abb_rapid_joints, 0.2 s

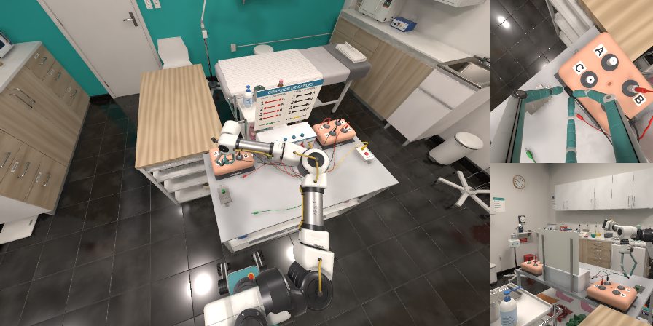R joints 116 28 -105 90 106 -73 127, 696 -55 156, 12 17 -98, 38 -92 -11, 17, tips 0 -26 200, 8 5 200, -7 4 200. Torso joints 264. Base. Camera 145 -26 975, 53 -15 -84, -27 -96 0
MoveAbsJ [116.1,28.1,-104.5,90.2,105.8,-73.2,127.4], vmax, fine, tool0;
g_MoveTo 16.6;
Set_thumb [0.0,-26.4,199.6];
Set_index [7.8,5.4,200.3];
Set_middle [-7.3,3.8,200.2];
Set_torso [264.1];
Set_base [0.0,0.0,0.0];

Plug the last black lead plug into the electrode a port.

MoveAbsJ [118.5,20.9,-106.9,85.0,101.0,-78.4,123.4], vmax, fine, tool0;
g_MoveTo 1.6;
Set_index [-0.9,4.2,197.4];
Set_middle [1.2,2.5,197.3];
Set_base [0.0,-0.1,0.0];
